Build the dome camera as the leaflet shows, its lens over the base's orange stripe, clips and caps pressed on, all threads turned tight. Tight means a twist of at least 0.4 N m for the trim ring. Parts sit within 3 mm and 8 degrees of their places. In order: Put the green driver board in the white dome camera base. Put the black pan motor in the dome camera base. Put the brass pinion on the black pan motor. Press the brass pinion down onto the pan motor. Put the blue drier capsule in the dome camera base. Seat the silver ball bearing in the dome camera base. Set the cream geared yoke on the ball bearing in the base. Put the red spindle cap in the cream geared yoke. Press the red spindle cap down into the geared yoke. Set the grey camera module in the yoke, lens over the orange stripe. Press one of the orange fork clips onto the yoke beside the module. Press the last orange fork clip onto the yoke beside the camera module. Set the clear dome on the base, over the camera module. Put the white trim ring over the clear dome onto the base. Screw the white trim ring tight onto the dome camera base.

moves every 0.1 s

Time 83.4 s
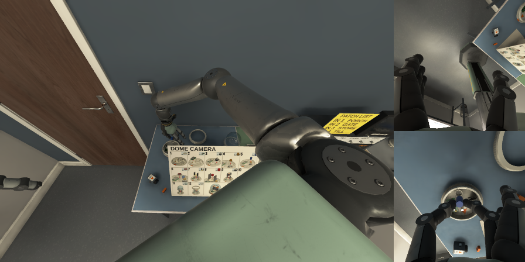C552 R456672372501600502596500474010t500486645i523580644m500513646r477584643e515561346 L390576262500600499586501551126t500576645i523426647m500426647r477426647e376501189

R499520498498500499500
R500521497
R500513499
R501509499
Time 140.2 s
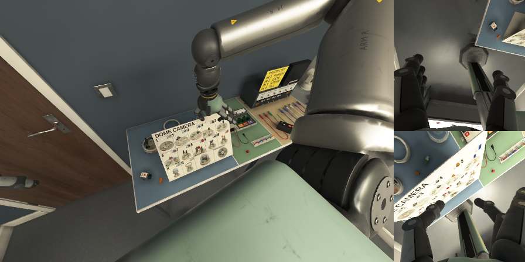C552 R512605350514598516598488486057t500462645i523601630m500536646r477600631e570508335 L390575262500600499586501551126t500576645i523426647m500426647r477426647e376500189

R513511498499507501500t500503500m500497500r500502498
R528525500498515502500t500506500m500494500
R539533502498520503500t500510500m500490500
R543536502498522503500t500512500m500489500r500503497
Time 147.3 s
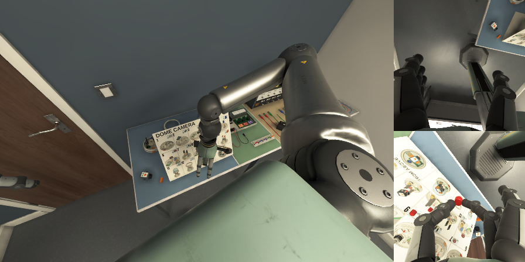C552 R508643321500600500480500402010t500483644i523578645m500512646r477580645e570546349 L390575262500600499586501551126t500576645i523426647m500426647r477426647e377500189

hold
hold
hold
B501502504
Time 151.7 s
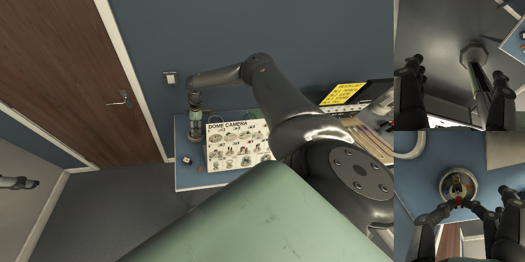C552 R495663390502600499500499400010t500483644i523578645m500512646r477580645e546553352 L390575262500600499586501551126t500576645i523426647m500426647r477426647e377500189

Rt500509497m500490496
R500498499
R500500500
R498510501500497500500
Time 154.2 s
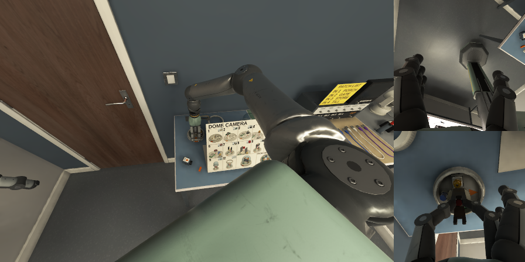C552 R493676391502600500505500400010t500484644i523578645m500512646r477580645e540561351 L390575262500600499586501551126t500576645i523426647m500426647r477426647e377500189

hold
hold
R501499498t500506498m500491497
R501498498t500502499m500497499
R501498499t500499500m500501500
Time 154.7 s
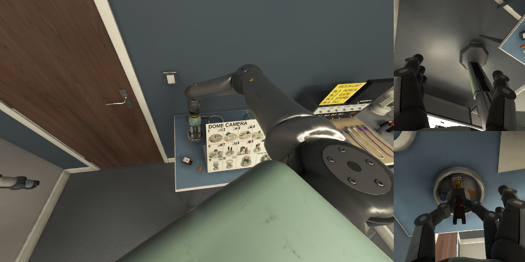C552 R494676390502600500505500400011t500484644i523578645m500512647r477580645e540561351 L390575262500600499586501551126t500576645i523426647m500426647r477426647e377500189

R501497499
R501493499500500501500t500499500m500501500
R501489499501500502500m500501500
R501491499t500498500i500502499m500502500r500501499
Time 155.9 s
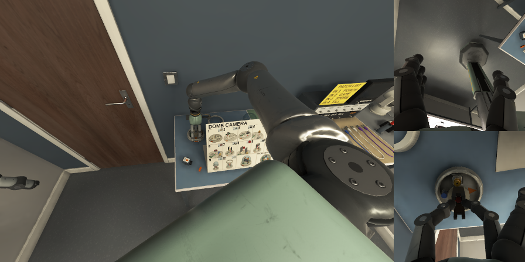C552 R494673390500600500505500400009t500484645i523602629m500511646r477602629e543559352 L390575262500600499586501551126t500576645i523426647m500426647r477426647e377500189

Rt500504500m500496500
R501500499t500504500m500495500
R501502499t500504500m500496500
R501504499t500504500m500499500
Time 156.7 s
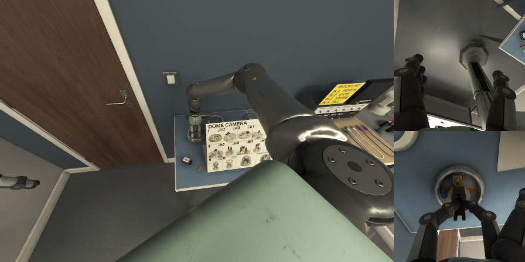C552 R493674391500600501505501400000t500492644i523603629m500508646r477603629e542560352 L390575262500600499586501551126t500576645i523426647m500426647r477426647e376500190

Rt500513493i500494505m500475487r500494505
Rt500518490i500494505m500468481
Ri500494505r500494505
Ri500494505r500494505
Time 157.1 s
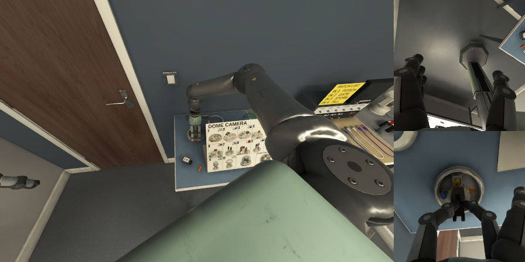C552 R493674391500600501505501400000t500492644i523597634m500508646r477597634e542561353 L390575262500600499586501551126t500576645i523426647m500426647r477426647e376500190

Rt500517491i500494504m500469482r500494504
R502506499t500505496i500498501m500483491r500498501
R502504499t500481502i500505496m500513500r500505495
R502501499t500469502i500511492m500534501r500511491
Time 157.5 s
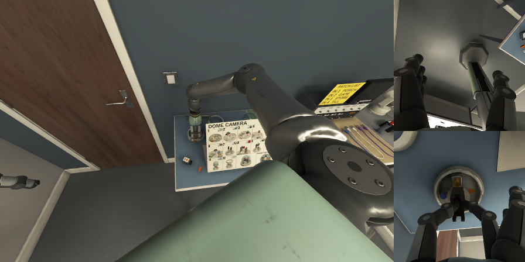C552 R493674391500600500505500400000t500490643i523593636m500507645r477593637e542560352 L390575262500600499586501551126t500576645i523426647m500426647r477426647e377500190

R502498500t500464502m500540501
R501494500t500468500m500530500r500505496
R501488499t500483499i500502498m500513499r500502498
R501476498t500493500
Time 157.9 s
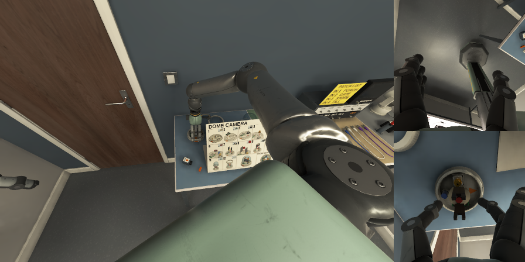C552 R494672390500600500505500400071t500456645i523601631m500544646r477602630e544559351 L390575262500600499586501551126t500576645i523426647m500426647r477426647e377500189

R500462498
R500451499
R500447499499499500500i500503497
R498445500499497500500e503469498
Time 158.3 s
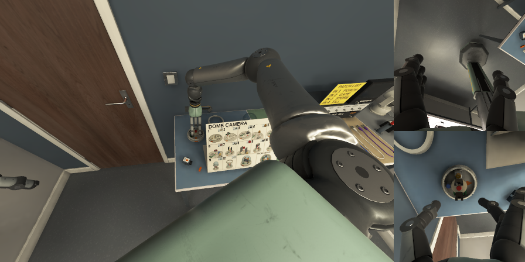C552 R494653390500600500506501400073t500454645i523601631m500544646r477602629e549548352 L390575262500600499586501551126t500576645i523426647m500426647r477426647e377500189

R493448501499493501500e497469497
R479462501499486501500e481480498
R467479496498481501500
R472491477498479502500
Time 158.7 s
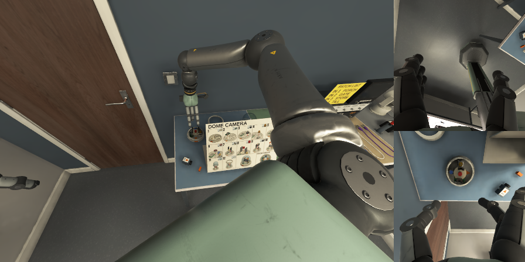C552 R487637391498600499521500402073t500454645i523601631m500544646r477602629e543538351 L390575262500600499586501551126t500576645i523426647m500426647r477426647e376500189

R485498456498478502500
R496500446498478502500
R499499443497478502500
R498499444497478501500e506495499
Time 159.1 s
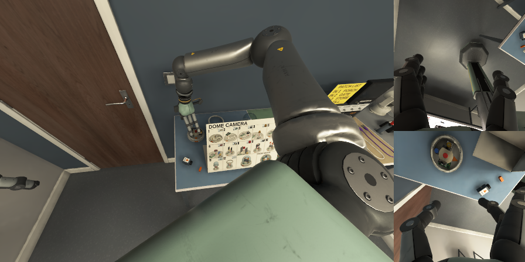C552 R481636369497600495556498417073t500454645i523601631m500544646r477602629e549536350 L390575261500600499586501551126t500576645i523426647m500426647r477426647e377500189

R497500445497478501500e501495499
R496500445496478500500e496495499
R496501446496479500500
R497507447497479501500
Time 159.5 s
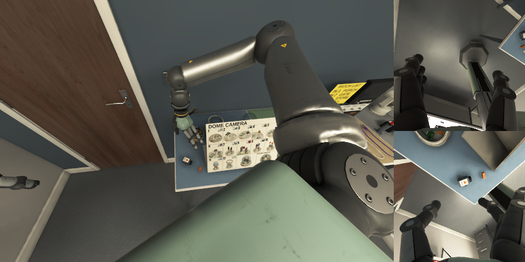C552 R480636345499599490580495440073t500454645i523601631m500544646r477602629e548534350 L390575262500600499586501551126t500576645i523426647m500426647r477426647e377500189

R498517453497479501500
R500533469497485500500
R501548486498491499500
R501555496e484531504
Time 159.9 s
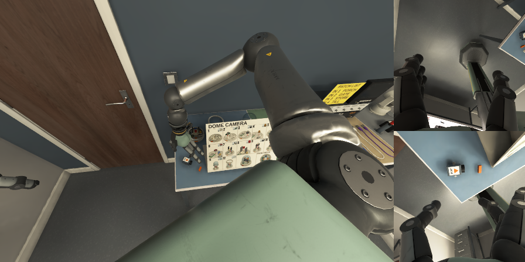C552 R479650331502599486592493461073t500454645i523601631m500544646r477602629e541542352 L390575262500600499586501551126t500576645i523426647m500426647r477426647e377500190

R501554500e486531502
R502546500e489529501
R502536499e491523499
R502520499501500501500
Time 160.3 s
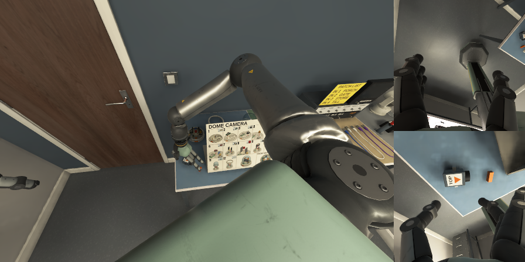C552 R479669330502599486592492462073t500454645i523601631m500544646r477602629e536554351 L390575262500600499586501551126t500576645i523426647m500426647r477426647e377500189

hold
hold
hold
R505503509504500501500e505506501
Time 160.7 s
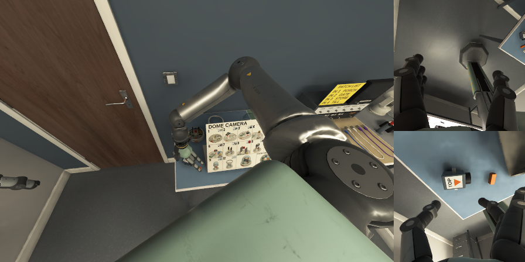C552 R479672331501599486592493462073t500454645i523601631m500544646r477602629e536555352 L390575262500600499586501551126t500576645i523426647m500426647r477426647e377500189

R509508517508500501500e511512500
R509515515509500501500e508514500
R506520509508500501500
R504519503505500500500
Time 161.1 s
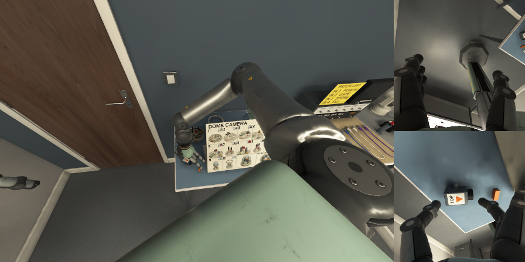C552 R482678337500600498592499461073t500454645i523601631m500544646r477602629e538560351 L390575262500600499586501551126t500576645i523426647m500426647r477426647e376500189

R501512501
R501506500
hold
hold
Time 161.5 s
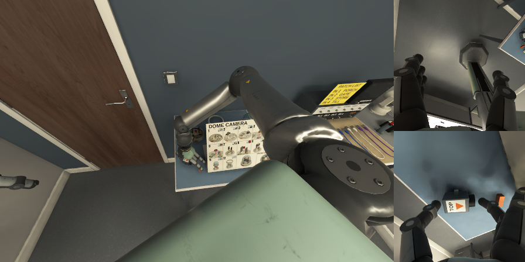C552 R482682337500600500592500461073t500454645i523601631m500544646r477602629e538562351 L390575262500600499586501551126t500576645i523426647m500426647r477426647e377500189

R501500499
Ri500502498m500498500
Rt500504499m500495500
R501500499
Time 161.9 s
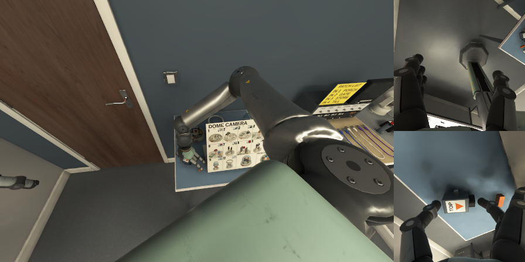C552 R482682337500600500592500461069t500455645i523600631m500542646r477602629e538562351 L390575262500600499586501551126t500576645i523426647m500426647r477426647e377500189

Rm500495500
Rt500505500m500495500
R501499499t500505500m500495500
Rt500505500m500495500
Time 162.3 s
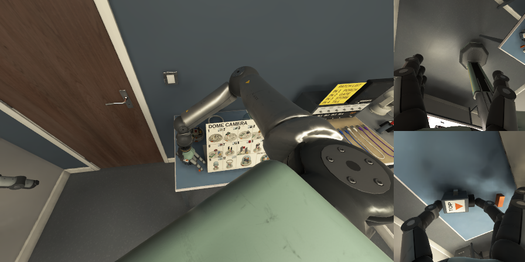C552 R482682337500600500592500461058t500460645i523600632m500536646r477602629e538562351 L390575262500600499586501551126t500576645i523426647m500426647r477426647e377500189

Rt500505500m500495500
Rt500501500m500499500
Rt500507499i500501499m500488498r500499501
Rt500515498i500498501m500477495r500497503
Rt500520496i500495504m500469491r500495504
Rt500520496i500494505m500471492r500494505
Rt500522495i500495503m500470491r500494505
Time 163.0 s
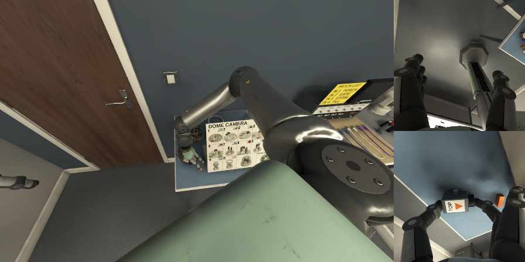C552 R482682337500600500592500461054t500462645i523593637m500534646r477598632e538562351 L390575262500600499586501551126t500576645i523426647m500426647r477426647e377500189

Ri500497502r500494505
Ri500497502r500493505
R501496499i500494503r500493504
R500482499i500495503r500493504
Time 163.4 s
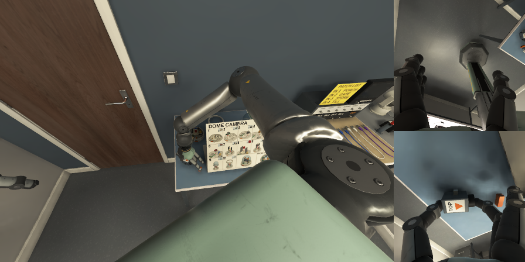C552 R482682337500600500592500461054t500462645i523589640m500534646r477591638e538562351 L390575262500600499586501551126t500576645i523426647m500426647r477426647e377500189

R500466500500501500500r500493504
R501454505500506500500i500495502r500493504
R503451512501512500500
R504459527501520500500i500496502r500494503
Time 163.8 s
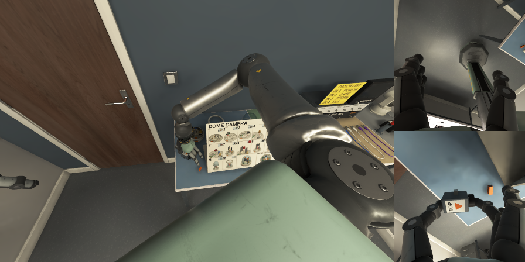C552 R482664340500600501588500452054t500462645i523582643m500534646r477583642e544552352 L390575262500600499586501551126t500576645i523426647m500426647r477426647e377500189

R505472540501528500500i500496502r500495503e514484500
R506484549501531500500
R506493552501531500500
R508498553501531500500
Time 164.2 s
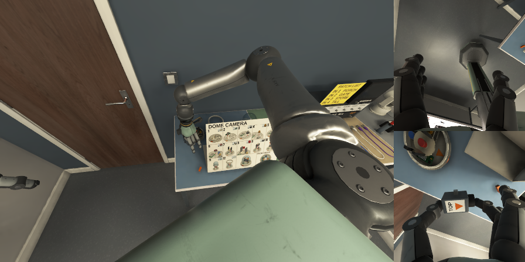C552 R484656360500600502559501419054t500462645i523579645m500534646r477578645e548548352 L390575262500600499586501551126t500576645i523426647m500426647r477426647e377500189

R510499552501531499500
R515499550501530499500
R518500547502529499500
R518507536502524499500
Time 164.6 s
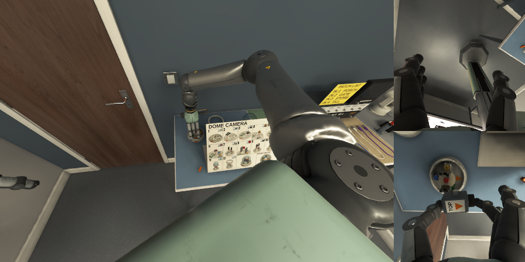C552 R489656380502600501521501402054t500462645i523578645m500534646r477578645e548551352 L390575262500600499586501551126t500576645i523426647m500426647r477426647e377500189

R515513522501516500500
R509509510501508500500
R503502502501503500500
hold
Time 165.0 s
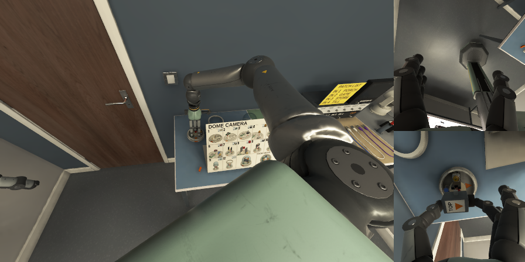C552 R494660389503600502500502400054t500462645i523578645m500534646r477578645e547555352 L390575262500600499586501551126t500576645i523426647m500426647r477426647e377500188

hold
hold
hold
R501507500499499500500
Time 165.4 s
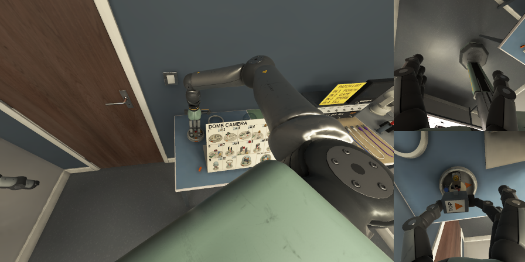C552 R493660389503600502500502400054t500462645i523578645m500534646r477578645e547555352 L390575262500600499586501551126t500576645i523426647m500426647r477426647e377500189

R501513501498499500500
R501510500498499500500
hold
hold
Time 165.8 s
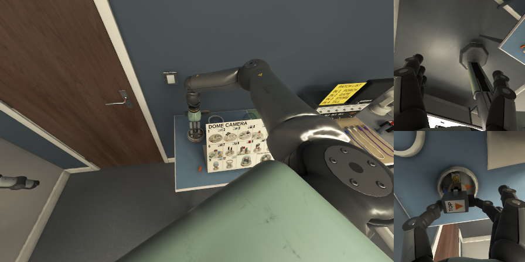C552 R493664389503600499502499400054t500462645i523578645m500534646r477578645e545557352 L390575262500600499586501551126t500576645i523426647m500426647r477426647e377500189

hold
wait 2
R501499499
hold
hold
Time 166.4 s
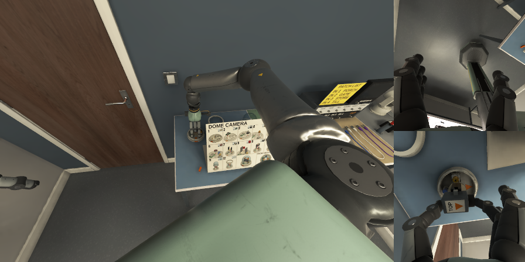C552 R494664389503600499502499400054t500462645i523578645m500534646r477578645e545557352 L390575262500600499586501551126t500576645i523426647m500426647r477426647e377500189

hold
R501500499
R501501499499501501500
R501502499
R501503500
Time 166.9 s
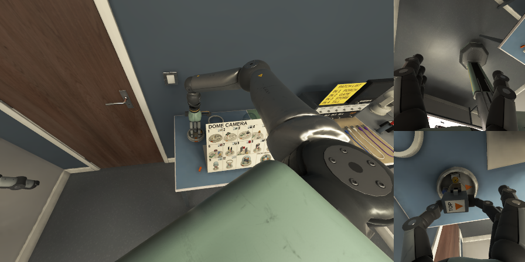C552 R494665390502600498501498400054t500462645i523578645m500534646r477578645e545558352 L390575262500600499586501551126t500576645i523426647m500426647r477426647e377500189

R500504499
R500504498
R501504499
R501504499
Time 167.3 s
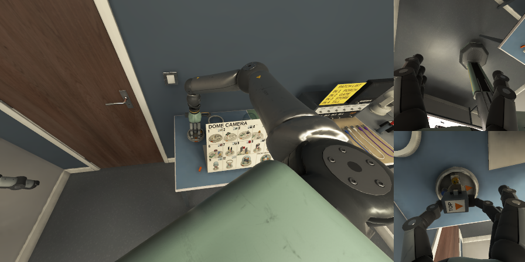C552 R494667390502600498501498400054t500462645i523578645m500534646r477578645e544559352 L390575262500600499586501551126t500576645i523426647m500426647r477426647e377500189

R501504499
R501503499
R501499499
hold
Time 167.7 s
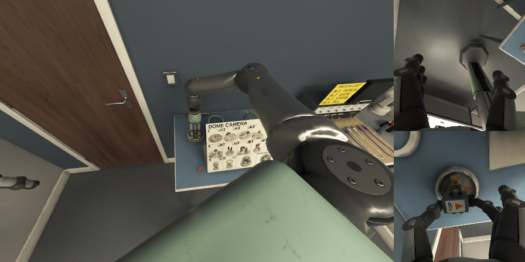C552 R494669390502600499501499400054t500463645i523578645m500534646r477578645e544560352 L390575262500600499586501551126t500576645i523426647m500426647r477426647e377500189

hold
hold
hold
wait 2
R501499499500497500500
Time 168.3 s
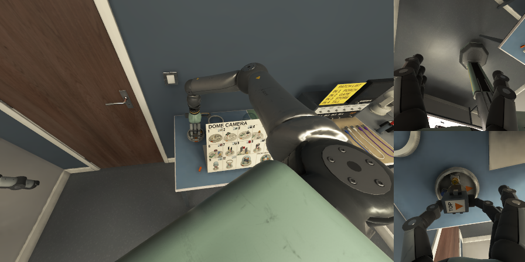C552 R494669390502600498501498400054t500463645i523578645m500534646r477578645e544560352 L390575262500600499586501551126t500576645i523426647m500426647r477426647e377500189

R501499499500494500500
hold
hold
Rt500516497m500477494
Rt500505499m500492499
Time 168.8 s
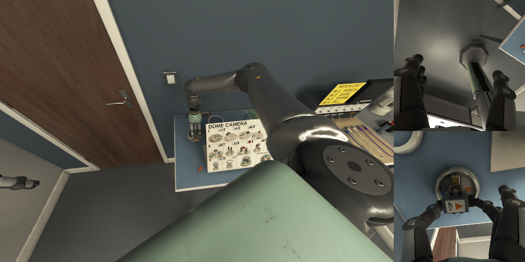C552 R494669390502600499506498400054t500462645i523578645m500534646r477578645e544560352 L390575262500600499586501551126t500576645i523426647m500426647r477426647e377500189

Rt500499500m500500501
Rm500501500
Rt500499500
Rt500499500m500500499
Rt500497500m500502500
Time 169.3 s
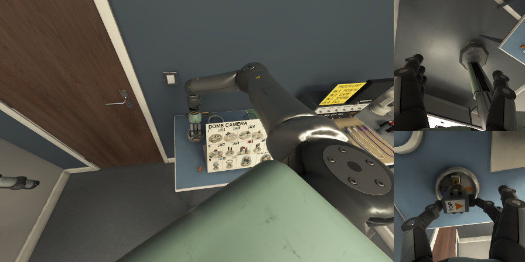C552 R494669390502600499506498400058t500460645i523578645m500537646r477578645e544560352 L390575262500600499586501551126t500576645i523426647m500426647r477426647e377500189

Rt500494500i500508496m500506500r500508496
Ri500514492m500506500r500514492
Rt500493500i500523484m500504500r500524484
Rt500498500
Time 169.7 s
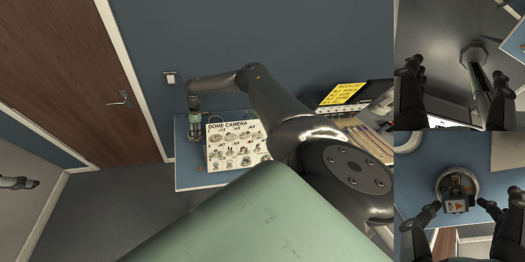C552 R494669390502600499506498400070t500454645i523594635m500542647r477595635e544560352 L390575262500600499586501551126t500576645i523426647m500426647r477426647e377500189

Rt500494501i500512491m500497500r500512491
Rt500502501i500502499m500486499r500502499
Rt500499500i500502499m500501500r500501499
Rt500503500m500503500
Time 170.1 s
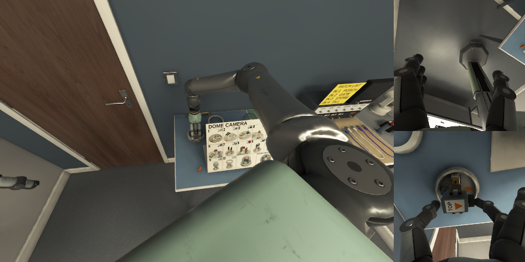C552 R494669390502600499506498400066t500453645i523602630m500537646r477601631e544560352 L390575262500600499586501551126t500576645i523426647m500426647r477426647e377500189

Rt500504499m500507500r500502498
R501497499
R501487499t500503500m500501500
R501476499
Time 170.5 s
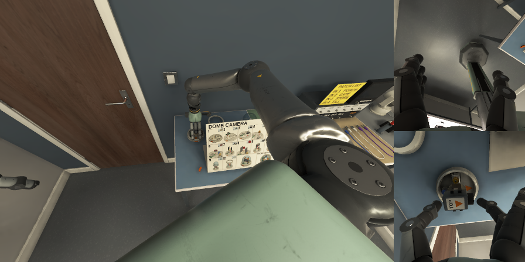C552 R494665390502600499506499400068t500456645i523603629m500542646r477601631e545558352 L390575262500600499586501551126t500576645i523426647m500426647r477426647e377500189

R502469499500505500500r500503497
R506467499500512499500
R517473501500526499500
R529483502500538498500e519492499 Le500499502
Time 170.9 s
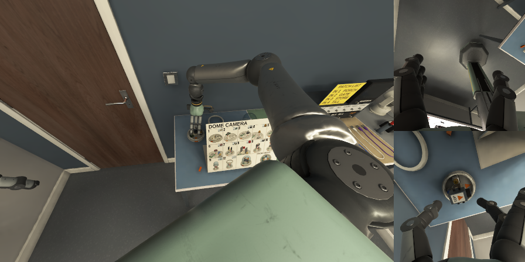C552 R499653390503600498477499403067t500457645i523603629m500542646r477601631e551553352 L390575262500600499586501551126t500576645i523426647m500426647r477426647e377500189

R536492503500544498500e521495498
R537497503499545498500e520500498
R538499503499546499500e520499497
R537499503499545499500e521499496 Le499499503
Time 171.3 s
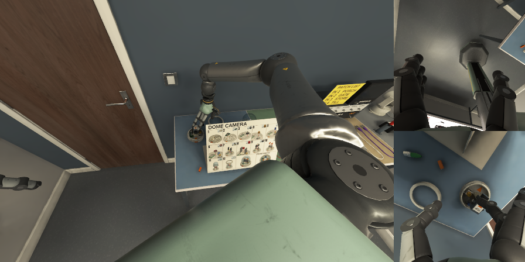C552 R515653392503600494420499439067t500457645i523603629m500542646r477601631e561553350 L390577262500600499586501551126t500576645i523426647m500426647r477426647e376501189

R537500502499545499500e523503494
R537500502498545499500e524508495
R537498503498545499500e522505494
R538501502498545499500
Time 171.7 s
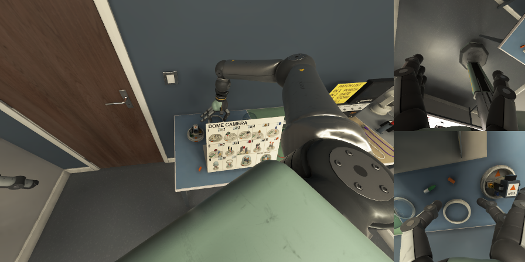C552 R529651393500600490400499495067t500457645i523603629m500541646r477601631e573552347 L390574262500600499586501551126t500576645i523426647m500426647r477426647e377500189

R536505502499545500500
R532513501499542500500
R523527500499534500500
R513538500499523500500
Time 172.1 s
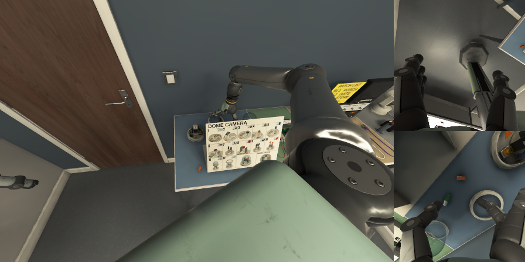C552 R542660395493599490418500557067t500457645i523603629m500541646r477601631e581557344 L390574262500600499586501551126t500576645i523426647m500426647r477426647e376500189

R505540500500512500500
R501534499
R500520498
hold
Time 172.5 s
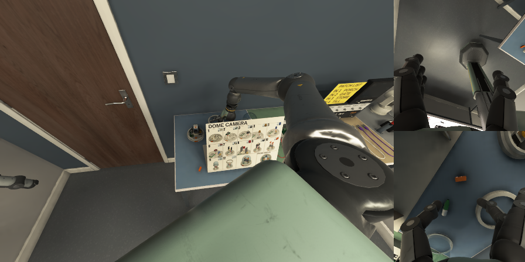C552 R543673395492599490422500563067t500457645i523603629m500541646r477601631e579564344 L390574262500600499586501551126t500576645i523426647m500426647r477426647e377500189

hold
hold
hold
hold
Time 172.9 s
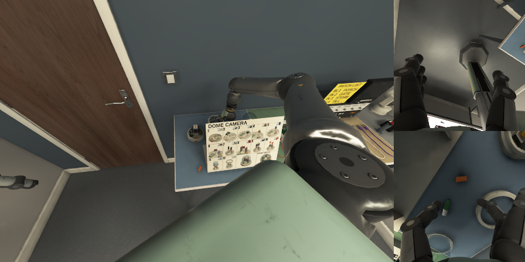C552 R543672395492599490422500562067t500457645i523603629m500541646r477601631e579564344 L390574262500600499586501551126t500576645i523426647m500426647r477426647e376500189

R499499500
R498499500
hold
hold
hold
